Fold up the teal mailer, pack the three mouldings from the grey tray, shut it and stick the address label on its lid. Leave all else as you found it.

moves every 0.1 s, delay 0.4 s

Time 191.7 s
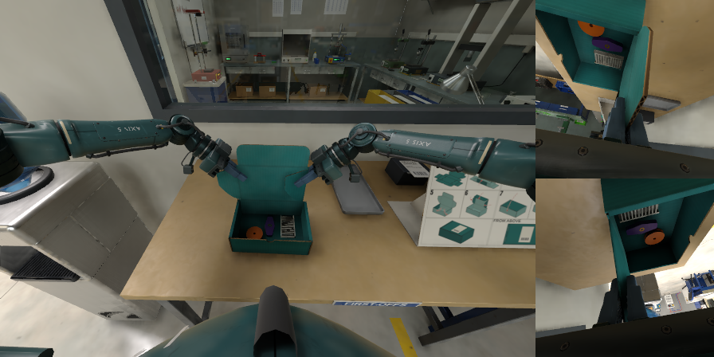C540 R516590357429571502497500400008e601537298 L480587359571570497504500600002e395530303 E502540

hold
L498498500
L487487501
L475474501500500500509e488486489
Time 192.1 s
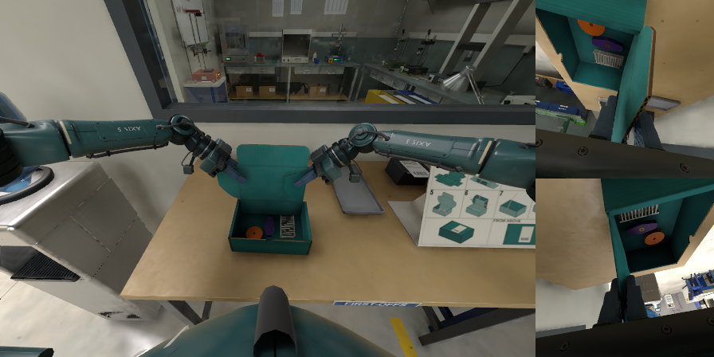C540 R516590357429571502496500400007e601537298 L480587359571570497504500600023e395530303 E502540

L469468502
L470470503500500500537
L475479512
L481489522
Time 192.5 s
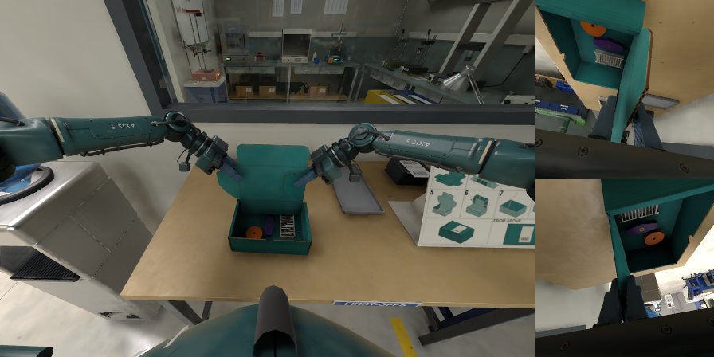C540 R516590357429571502496500400007e601537298 L476583359571571497504500600024e394530302 E502540

L487499527
L490506526
L495520518
L499534509
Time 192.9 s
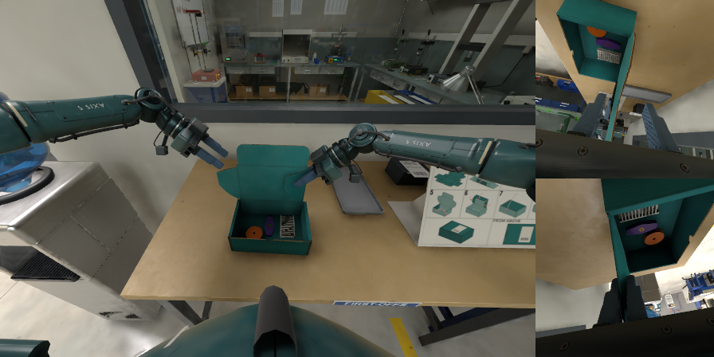C540 R516590357429571502496500400007e601537298 L464572363571570498503500600055e389525298 E502540

L501539502
L501537497e500514502
L501523488
L500509481
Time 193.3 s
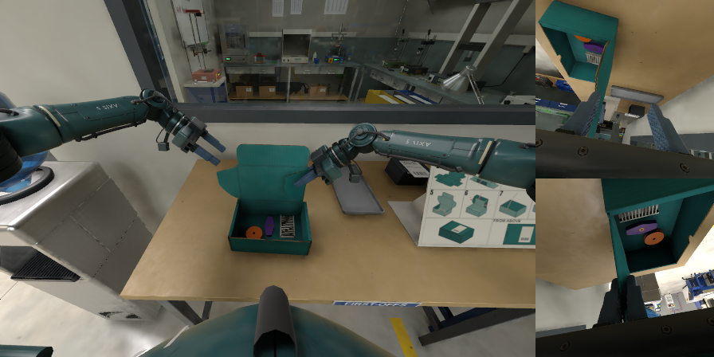C540 R516590357429571502496500400007e601537298 L460578372571571497504500600065e396529303 E502540

L503501478
L508501477
R500500501 L514500479
L519500482
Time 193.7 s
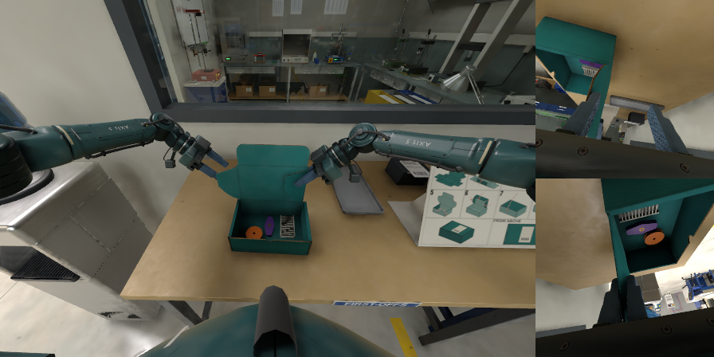C540 R516590357429571502497500400008e601537298 L461590369571570497503500600064e395535303 E502540

L522500488
L524499492
L525499497
L525499502e514495510
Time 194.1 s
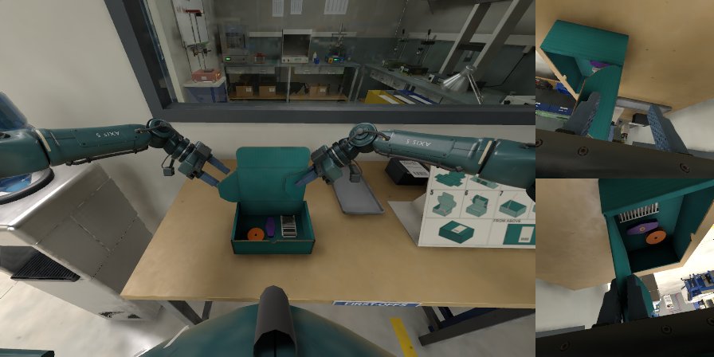C540 R516590357430571502497500400008e601537298 L466590359571571498504500600065e389533298 E502540

L520500504
L514500504500500500490
L509500502
L507500501500499500478
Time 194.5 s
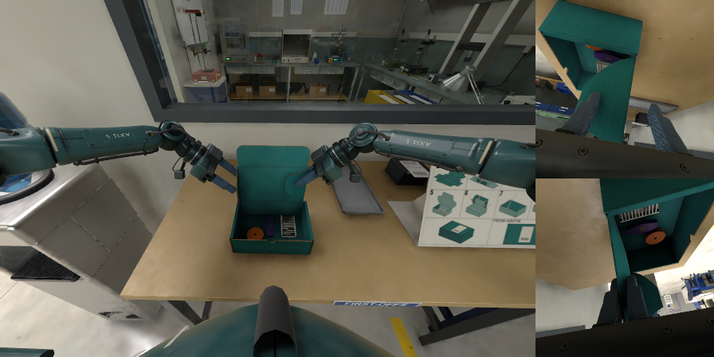C540 R516590357429571502497500400008e601537298 L474590357571571497504500600065e391532300 E502540

L506500501
L505500501500500500482
L504500500
L503500500500500500481
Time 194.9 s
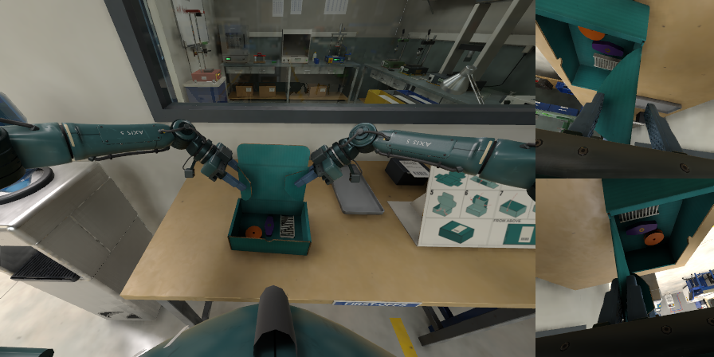C540 R516590357429571502496500400007e601537298 L480590358571571497504500600051e396531303 E502540

L503500500
L503501500
hold
hold
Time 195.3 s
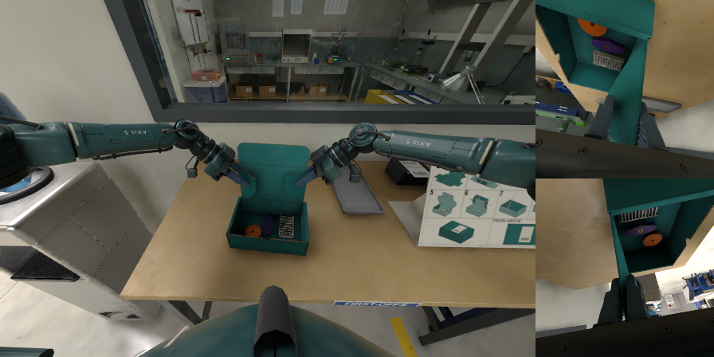C540 R516590357430571503496500400007e601537298 L482590358571571497504500600025e397531304 E502540

L500500500500500500493
L500500500500500500493
L500500500500499500495
R500500500500500500500
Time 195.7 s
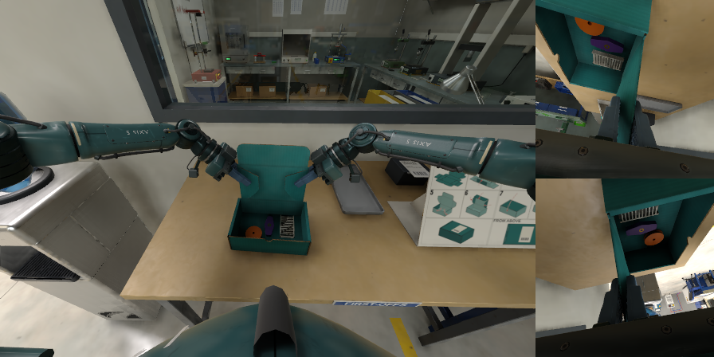C540 R516590357430571502496500400007e601537298 L483590358570571497504500600014e397531304 E502540

hold
hold
R501499500
R502499500500500500507
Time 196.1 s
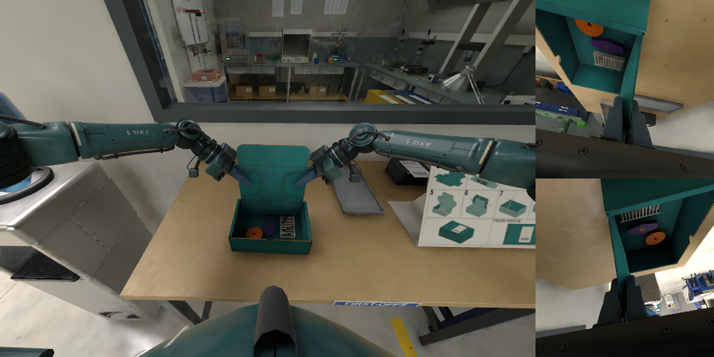C540 R516590357429571502497500400007e601537298 L483590358570571496505501600007e397531304 E502540

R503498500
R503498500500500500515
R504497499
R506496499500501500518
R511493498
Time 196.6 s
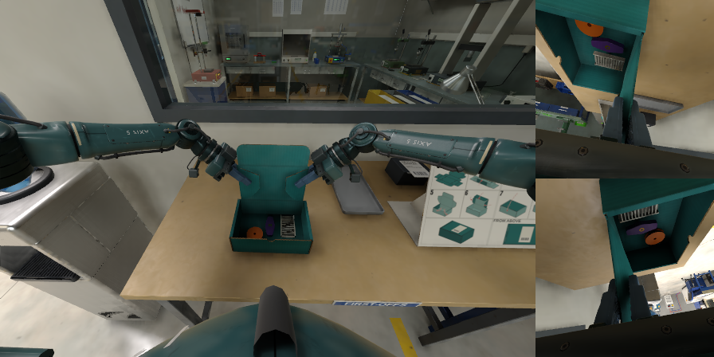C540 R516590357430571502497500400015e601537298 L483590358571571497504501600007e397531304 E502540

R517489497500500500520
R525480497
R530473498500500500509
R531470502500500497500
